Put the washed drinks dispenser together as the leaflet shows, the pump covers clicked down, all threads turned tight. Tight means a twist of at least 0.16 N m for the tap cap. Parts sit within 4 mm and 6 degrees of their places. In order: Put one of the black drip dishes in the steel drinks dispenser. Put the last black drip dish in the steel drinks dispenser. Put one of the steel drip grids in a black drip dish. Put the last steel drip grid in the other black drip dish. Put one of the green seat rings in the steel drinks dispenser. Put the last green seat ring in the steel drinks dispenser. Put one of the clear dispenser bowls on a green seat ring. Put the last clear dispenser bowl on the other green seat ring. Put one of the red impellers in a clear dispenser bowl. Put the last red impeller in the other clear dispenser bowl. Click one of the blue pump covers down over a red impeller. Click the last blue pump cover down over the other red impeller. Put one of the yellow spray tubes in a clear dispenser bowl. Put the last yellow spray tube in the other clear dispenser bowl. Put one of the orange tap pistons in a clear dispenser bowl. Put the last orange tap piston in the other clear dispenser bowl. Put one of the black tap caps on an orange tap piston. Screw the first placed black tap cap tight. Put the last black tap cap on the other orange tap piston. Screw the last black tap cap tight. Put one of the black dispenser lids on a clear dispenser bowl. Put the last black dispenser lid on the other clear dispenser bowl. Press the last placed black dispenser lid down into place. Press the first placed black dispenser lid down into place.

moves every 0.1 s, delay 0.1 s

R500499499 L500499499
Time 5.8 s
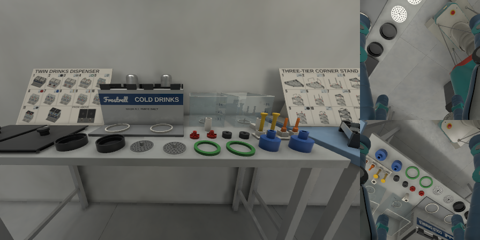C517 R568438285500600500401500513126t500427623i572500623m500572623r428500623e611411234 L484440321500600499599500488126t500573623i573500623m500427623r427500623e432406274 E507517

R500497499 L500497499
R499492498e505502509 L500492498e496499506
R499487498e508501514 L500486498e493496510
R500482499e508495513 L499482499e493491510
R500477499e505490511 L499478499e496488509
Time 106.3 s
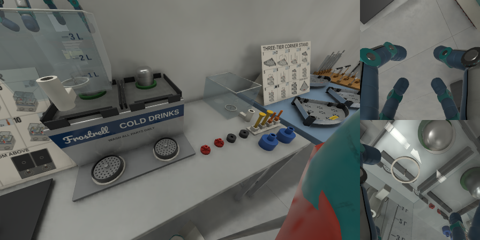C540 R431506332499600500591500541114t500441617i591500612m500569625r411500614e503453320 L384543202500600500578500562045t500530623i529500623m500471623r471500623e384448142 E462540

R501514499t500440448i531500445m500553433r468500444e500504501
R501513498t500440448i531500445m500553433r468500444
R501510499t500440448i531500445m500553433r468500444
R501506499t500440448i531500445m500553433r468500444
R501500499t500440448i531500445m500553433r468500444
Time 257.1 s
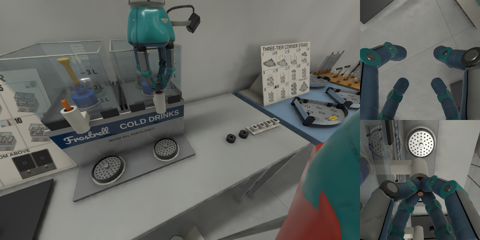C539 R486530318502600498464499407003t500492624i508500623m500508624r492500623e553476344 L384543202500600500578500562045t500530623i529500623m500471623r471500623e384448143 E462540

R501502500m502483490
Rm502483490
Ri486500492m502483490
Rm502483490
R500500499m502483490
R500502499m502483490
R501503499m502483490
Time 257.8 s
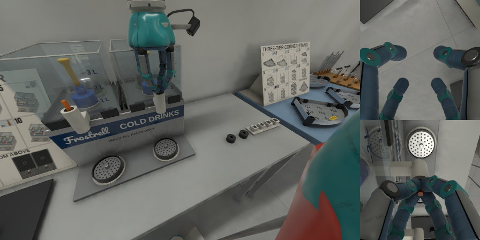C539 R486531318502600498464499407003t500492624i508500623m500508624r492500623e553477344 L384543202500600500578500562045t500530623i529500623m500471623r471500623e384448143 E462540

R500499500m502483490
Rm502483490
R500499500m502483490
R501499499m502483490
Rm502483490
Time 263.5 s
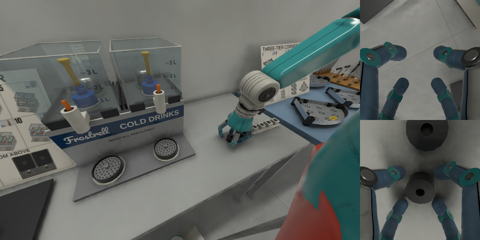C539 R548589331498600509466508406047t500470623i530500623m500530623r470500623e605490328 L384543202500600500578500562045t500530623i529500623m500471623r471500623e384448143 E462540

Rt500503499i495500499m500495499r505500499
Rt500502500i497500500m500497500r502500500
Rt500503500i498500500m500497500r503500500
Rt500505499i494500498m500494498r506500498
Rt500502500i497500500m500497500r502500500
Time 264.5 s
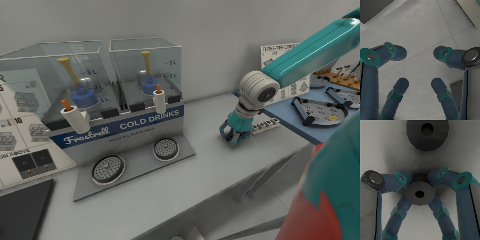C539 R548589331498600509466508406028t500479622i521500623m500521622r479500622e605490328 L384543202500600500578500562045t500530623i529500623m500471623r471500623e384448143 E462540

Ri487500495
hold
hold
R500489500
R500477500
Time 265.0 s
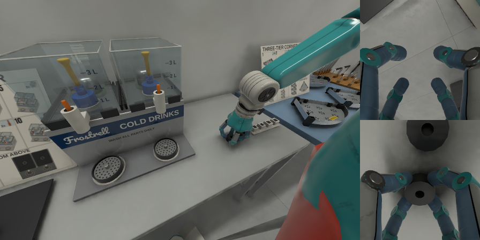C539 R548588331498600509466507406028t500479622i521500623m500521623r479500622e605489328 L384543202500600500578500562045t500530623i529500623m500471623r471500623e384448143 E462540

R498463501
R496453502500499500500
R493448504500498500500
R490447506
R486448508500498500500
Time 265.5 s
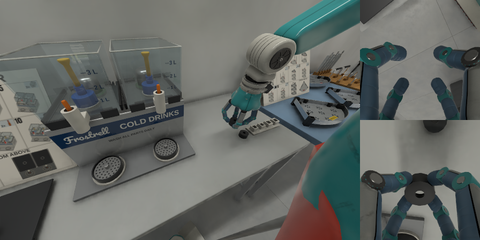C539 R546567332498600509468508406028t500479622i521500623m500521623r479500622e608476328 L384543202500600500578500562045t500530623i529500623m500471623r471500623e384448143 E462540

R483449510
R480451512500498500500
R478452513
R476454515500499500500e487487508
R473455516500498500500
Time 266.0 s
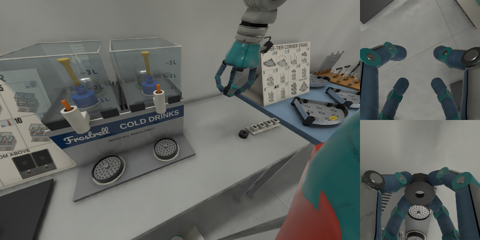C539 R535540338497600509471508405028t500479622i521500623m500521623r479500622e606464329 L384543202500600500578500562045t500530623i529500623m500471623r471500623e384448143 E462540

R470457516
R468458514500498500500
R466459510
R463460505500498500500
R461464497
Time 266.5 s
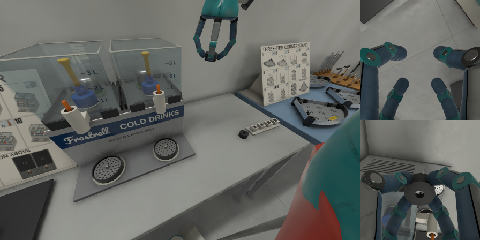C539 R518518345497600509474507404028t500479622i521500623m500521623r479500622e594462336 L384544202500600500578500562045t500530623i529500623m500471623r471500623e384449143 E462540

R459468490500499500500
R459474481500498500500
R459479473e455495510
R461486466500499500500e454495507
R462492463501498500500e452497504
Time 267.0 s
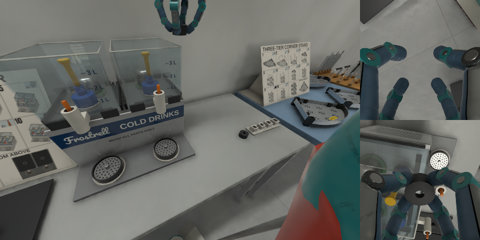C539 R496504336497600508477507403028t500479622i521500623m500521623r479500622e571460343 L384544202500600500578500562045t500530623i529500623m500471623r471500623e384449143 E462540

R462497461
R462499462500498501500
R460503464
R459507467499498500500
R457512469500498500500
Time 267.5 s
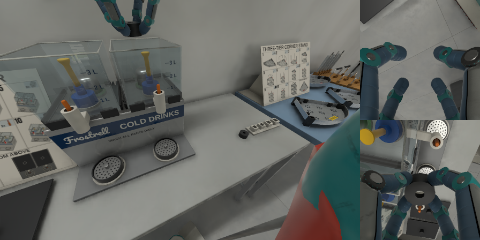C539 R475504316497600509480508402028t500479622i521500623m500521623r479500622e544460343 L384543202500600500578500562045t500530623i529500623m500471623r471500623e384448143 E462540

R457516473
R457519476500499501500
R458522479500498501500
R462525481
R469525484e472511482
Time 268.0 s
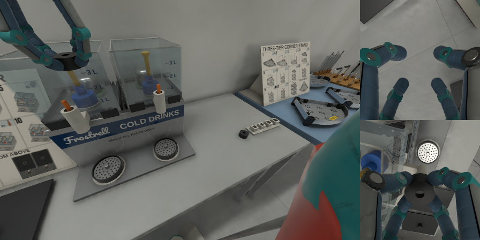C539 R450516302497600508483508402028t500479622i521500623m500521623r479500622e515467332 L384543202500600500578500562045t500530623i529500623m500471623r471500623e384448143 E462540

R482523490
R493518496
R499510499
hold
hold
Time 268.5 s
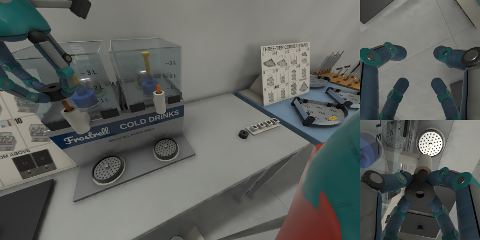C539 R445524299496600508483508402028t500479622i521500623m500521623r479500622e511471329 L384544202500600500578500562045t500530623i529500623m500471623r471500623e384449143 E462540

R501499500
hold
hold
R502499500
hold
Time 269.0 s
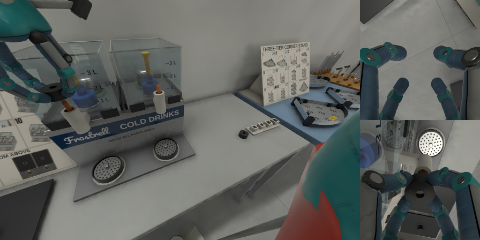C539 R445524300496600508483508402028t500479622i521500623m500521623r479500622e511471329 L384544202500600500578500562045t500530623i529500623m500471623r471500623e384448143 E462540

R501499499
hold
hold
R500500500498500499500
R500502500497500498500
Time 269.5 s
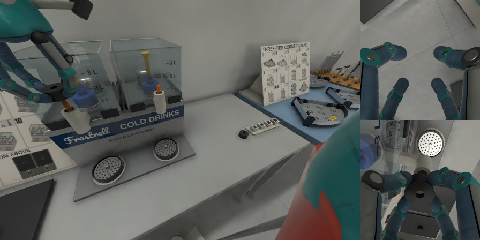C539 R445524299496600508483507402028t500479622i521500623m500521623r479500622e511471329 L384544202500600500578500562045t500530623i529500623m500471623r471500623e384448143 E462540

R500502499497500498500
R500502499497500499500
R500501500
hold
hold
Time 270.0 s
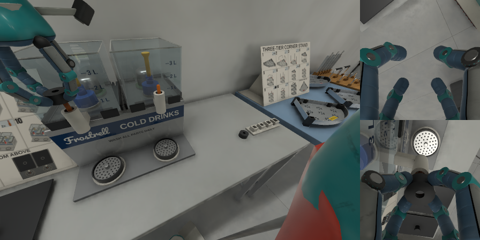C539 R445526299498600503483503402028t500479622i521500623m500521623r479500622e511473329 L384544202500600500578500562045t500530623i529500623m500471623r471500623e384448143 E462540

hold
hold
hold
R501500500
R501502501
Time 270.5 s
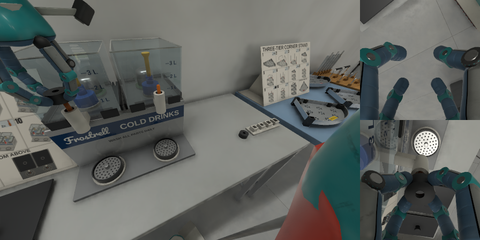C539 R445526299498600503483503402028t500479622i521500623m500521623r479500622e511473329 L384544202500600500578500562045t500530623i529500623m500471623r471500623e384448143 E462540

R501504501499500499500
R500504501
R500505500
R500505500
R500505500
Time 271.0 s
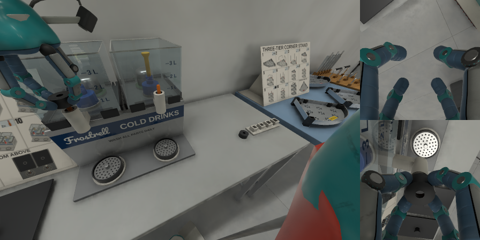C539 R445529300499600503483503402028t500479622i521500623m500521623r479500622e511474329 L384544202500600500578500562045t500530623i529500623m500471623r471500623e384449143 E462540

R500504500
R500504500
R500504500
R501505500
R501505500
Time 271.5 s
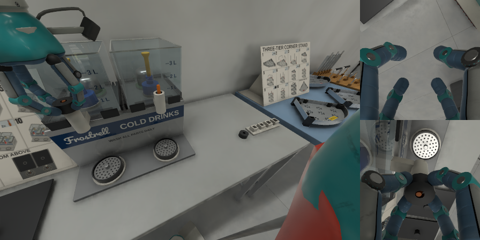C539 R445531300499600503483503402028t500479622i521500623m500521623r479500622e511476329 L384544202500600500578500562045t500530623i529500623m500471623r471500623e384449143 E462540

R500499500500500500500t500507498i487499494m500487494r511499496
R500498500
hold
hold
hold
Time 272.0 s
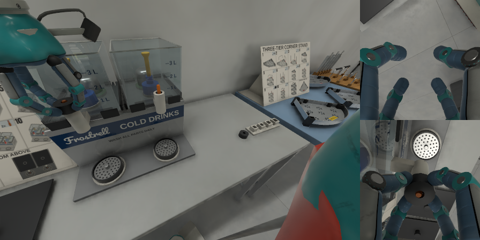C539 R445531300499600503483503402028t500479623i521500623m500521623r479500622e511476329 L384544202500600500578500562045t500530623i529500623m500471623r471500623e384449143 E462540

hold
hold
R501501500
R501503500
R501505500500500501500
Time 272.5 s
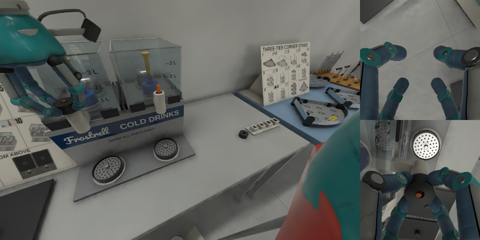C539 R445532300499600503483503402028t500479623i521500623m500521622r479500622e511476329 L384544202500600500578500562045t500530623i529500623m500471623r471500623e384449143 E462540

R500507500
R500505500500499500500
hold
R501499500500500500500t500508496i488499495r511499495
Ri488499495r512499495
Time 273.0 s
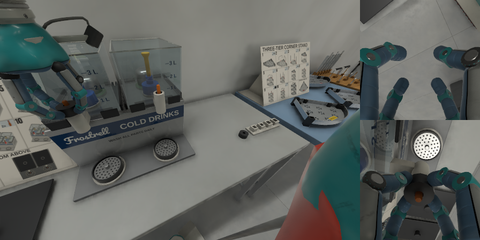C539 R445533300498600504483503402028t500479623i520500622m500520622r479500623e511477329 L384544202500600500578500562045t500530623i529500623m500471623r471500623e384449143 E462540

Ri488499495r512499495
Ri488499495r512499495
Ri488499495r512499495
Ri489499495r512499495
Ri489499495r512499495
Ri489499495r512499495
R501500500i489499495r512499495
Ri489499496m500488495r512499496
R501500500499503499500i489498496r512498496
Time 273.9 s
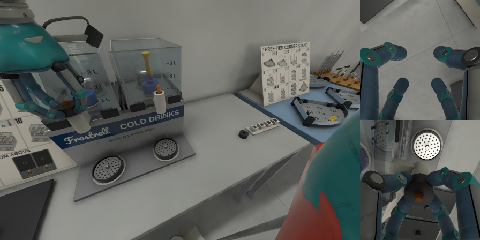C539 R445533300498600504483503402028t500479623i520500622m500520622r479500623e512477329 L384544202500600500578500562045t500530623i529500623m500471623r471500623e384449143 E462540

R501500500499509499500i489498496r512498495
R501501499499515500500i488498496r512498495
R501500499500517500500i488498495r512498495
R501500499500517500500i488498495r511498495
R501500499500518500500i489498495r512498495
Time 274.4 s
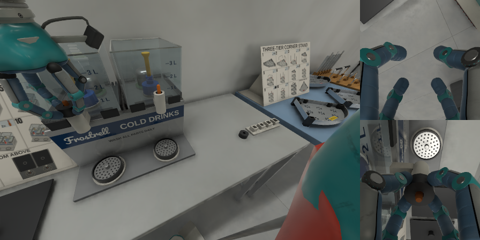C539 R445533300499600503465503406028t500479622i520500623m500520622r479500623e511478329 L384544202500600500578500562045t500530623i529500623m500471623r471500623e384449143 E462540

R501500499500515500500i488498495r512498495
Ri489498495r512498495
Ri489498495r512498495
Ri489498495r512498495
Ri489498496r512498495
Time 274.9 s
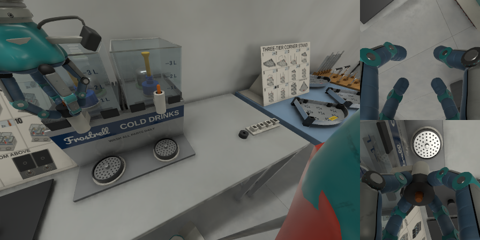C539 R445533300500600504448503415028t500479622i520500622m500520622r479500623e511478328 L384544202500600500578500562045t500530623i529500623m500471623r471500623e384448143 E462540

R501499500t500505499i494499498m500493498r507499498
Rt500501500i499500500m500499500r501500500
Rt500499500i501500500m500501500r499500500
Rt500497500i502500500m500502500r497500500
R501499499501500501500t500496500i503500500m500503500r496500500
R501499499503500502500t500496500i504500500m500504500r496500500
R501498498506500503500
R501498498509500505500t500498500i503500500m500503500r498500500
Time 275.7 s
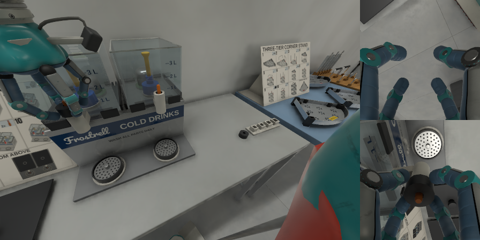C539 R445534300499600505448504415036t500475623i524500623m500524623r475500623e511478328 L384544202500600500578500562045t500530623i529500623m500471623r471500623e384448143 E462540

R501498498511500505500i503500500
R501498498511500505500t500499500m500502500r499500500
R501498498510500505500t500499500r499500500
R501499498507500504500
R501499499506491500500
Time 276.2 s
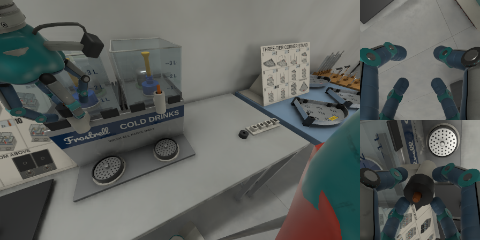C539 R445533300490597524447515417042t500472623i528500623m500528623r472500623e510476328 L384544202500600500578500562045t500530623i529500623m500471623r471500623e384448143 E462540

R500499500506474494500
R500499500506461489500
R501499500506456487500
R501499499505455487500
R501498499506455487500
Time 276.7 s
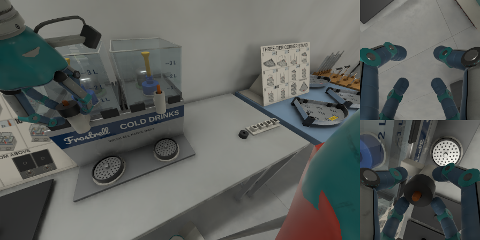C539 R445533300488595528504529404043t500472623i528500623m500528623r472500623e509471328 L384544202500600500578500562045t500530623i529500623m500471623r471500623e384448143 E462540

R500498499506455487500
R500499500506455487500
R501499500506455487500
R501499500506455487500
R500498499506455487500
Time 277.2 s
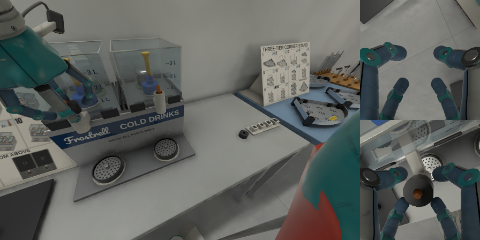C539 R445533300488595528579527444043t500472623i528500623m500528623r472500623e508466327 L384544202500600500578500562045t500530623i529500623m500471623r471500623e384448143 E462540

R500498499506456487500
R501499499505464490500
R501499500503481494500
R501499500501494498500
hold
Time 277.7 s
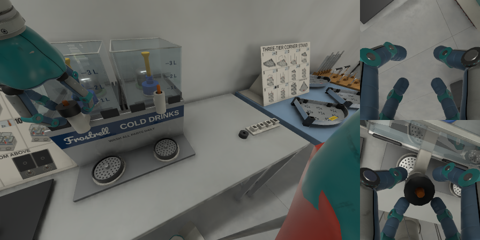C539 R445533300488595528599513499043t500472623i528500623m500528623r472500623e508463326 L384544202500600500578500562045t500530623i529500623m500471623r471500623e384448143 E462540

Rt500505500i496500500m500495500r505500500
hold
Rt500505500i496500500m500495500r505500500
Rt500505500i496500500m500495500r505500500
Rt500499500i496500500m500495500r505500500
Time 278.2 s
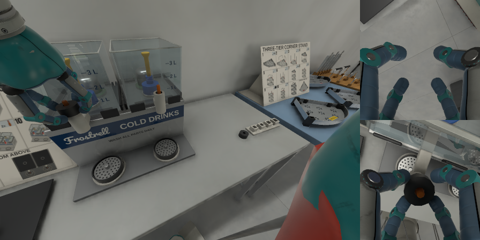C539 R445533299488595528599513500034t500476623i525500623m500524623r476500623e508463326 L384544202500600500578500562045t500530623i529500623m500471623r471500623e384448143 E462540

Rt500499500i496500500r501500500
Rt500504499i498500500m500498499r504500499
Rt500508497i493500497m500493496r509500496
Rt500508497i492500496m500492496r510500495
Rr510500496
Ri493500497
Rr509500497
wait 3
R501498500497521506500e500500500
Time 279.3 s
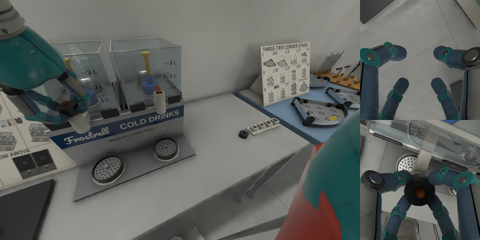C539 R445533299488595528599513500029t500478623i522500622m500520622r478500623e508463326 L384544202500600500578500562045t500530623i529500623m500471623r471500623e384448143 E462540

R501498500495543513500
R500498500494551515500
R500498500493552515500
R500498500493552516500
R500499500494552515500i495501498m500493498r510501496
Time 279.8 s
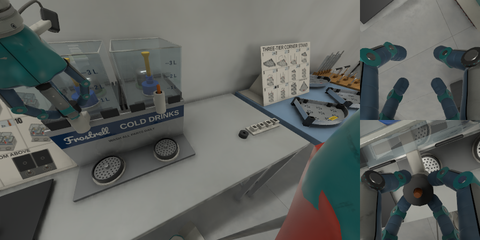C539 R445533299488595528557529423029t500478623i520500622m500520622r478500623e508467327 L384544202500600500578500562045t500530623i529500623m500471623r471500623e384448143 E462540

R500499500494552515500t500508497i494501498m500492497r511501495
R500499500493552516500i495501499m500493498r511501496
R501499500493552516500t500508497i494501499m500491497r512501495e503510502
R501499500494552515500t500507497i496501499r511501495
R500499500494552515500i496501499r511501495
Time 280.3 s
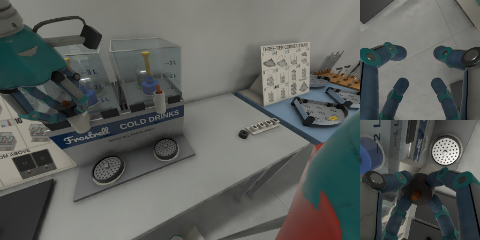C539 R445533299488595528471523407029t500479623i520500622m500521623r478500624e509472328 L384544202500600500578500562045t500530623i529500623m500471623r471500623e384449143 E462540

R501499500493552516500t500507497i495502499m500489496r512502495
R501499500493552516500t500506498i496502499m499490496r511502495
R500500500494552515500t500505498i496502499m499490496r510502495
R500500499494552515500t500505498i494502499m499488495r512502495
R500499500493552516500t500506497i493502498m499487494r513502494
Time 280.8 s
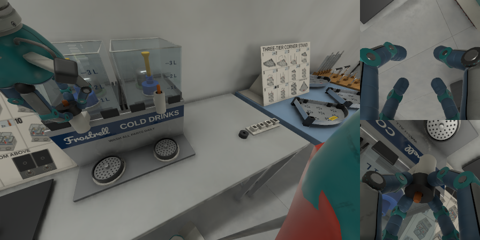C539 R445533300489595528404497471029t500480622i521500621m500522623r478500623e510480327 L384544202500600500578500562045t500530623i529500623m500471623r471500623e384449143 E462540

R500499500493552516500t500507498i492503498m499486494r514503494e503516498
R500500499494552516500i491503497r513503494
R500500499494552516500t500506498i491503497r513503494e501511498
R500500499493552516500i490503496m499487494r512503494e501506499
R500500500493552516500i490504496r511503495e501499501
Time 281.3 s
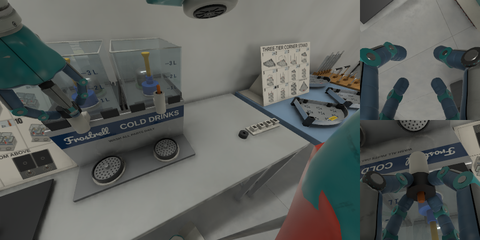C539 R445533300488595527427473562028t500480622i522500623m500522624r480500622e511488326 L384544202500600500578500562045t500530623i529500623m500471623r471500623e384448143 E462540

R500500500493552516500i490504496m500486494r511504496
R500501500494551515500t500505499i489504496m500484493r510504496e501503500
R500502500493551515500i489504496m500485493r510504496e500503499
R500501500493552516500i489504495m500487494r510504496
R500501500494548515500i489504495m500489495r509504497
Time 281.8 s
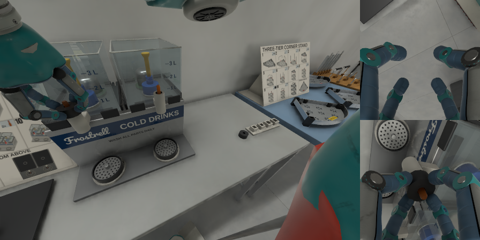C539 R445533300488595527517475595027t500479623i522500623m500520622r481500622e511489326 L384544202500600500578500562045t500530623i529500623m500471623r471500623e384449143 E462540

R500502500496531509500i489504495r509504497
Rt500507497i490504496m501489495r508504497
R499502500500502501500i492504497r508504497
Rt500505498i496503499m501492497r505503499
Ri496503499r505503499
